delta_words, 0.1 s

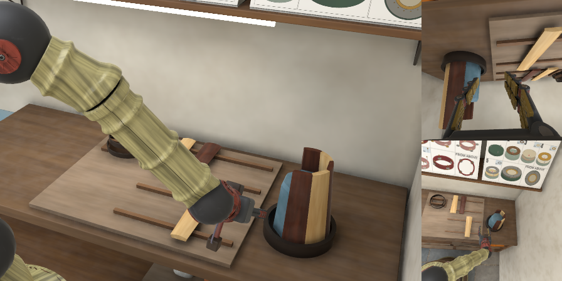R 85 714 881, 29 64 72, -92 -3 40, 66. Base. Camera 839, 0 52 86, 100 -1 0

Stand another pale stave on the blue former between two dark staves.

R left 51 down 18 away 26 tipnear 7 ccw 1 tipleft 3 B500500500
